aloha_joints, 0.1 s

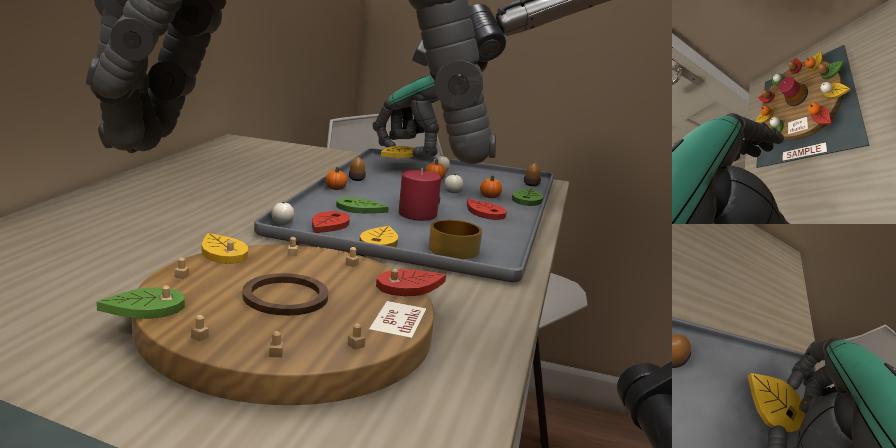R joints 81 110 -96 114 50 -45 66, 370 -569 25, 0 1 -100, 76 -66 0, 22, tips 16 20 107, 17 72 107, 6 44 68, -10 40 60, -21 39 55. L joints 58 78 -29 132 71 -87 47, 440 269 232, 0 0 -100, -100 0 0, 96, tips 15 12 123, 21 -106 124, 4 -106 125, -13 -107 122, -28 -104 102. Torso joints 234. Base. Camera 416 530 282, 4 -95 -32, -100 -7 6
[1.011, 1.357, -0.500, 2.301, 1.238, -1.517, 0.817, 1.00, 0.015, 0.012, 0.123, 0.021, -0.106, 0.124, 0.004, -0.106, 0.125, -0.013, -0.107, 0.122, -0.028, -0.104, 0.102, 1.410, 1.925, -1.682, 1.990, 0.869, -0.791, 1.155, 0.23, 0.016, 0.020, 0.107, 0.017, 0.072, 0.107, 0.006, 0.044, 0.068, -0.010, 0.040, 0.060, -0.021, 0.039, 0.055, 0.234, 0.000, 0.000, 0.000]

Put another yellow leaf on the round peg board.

[1.009, 1.356, -0.502, 2.300, 1.236, -1.515, 0.817, 1.00, 0.015, 0.012, 0.123, 0.021, -0.106, 0.124, 0.004, -0.106, 0.125, -0.013, -0.107, 0.122, -0.028, -0.104, 0.102, 1.436, 1.943, -1.627, 2.099, 0.896, -0.876, 1.123, 0.08, 0.016, 0.025, 0.106, 0.017, 0.067, 0.106, 0.006, 0.044, 0.065, -0.010, 0.041, 0.057, -0.021, 0.039, 0.053, 0.234, 0.000, 0.000, 0.000]
